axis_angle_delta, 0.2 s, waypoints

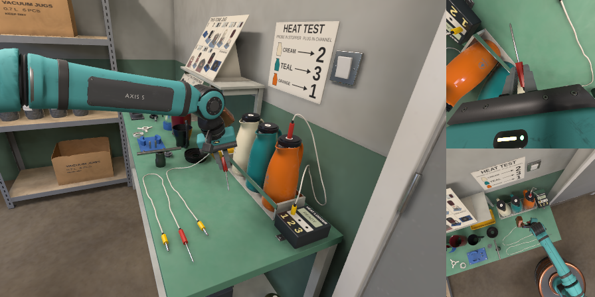R 817 -201 173, 32 -10 -94, -62 73 -29, 14. Camera 284 -610 552, 71 56 -43, 64 -77 5

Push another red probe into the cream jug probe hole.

position: 2.6 1.7 4.0; rotation: 0.40 -0.74 -0.54 13.1; gripper: 0.0
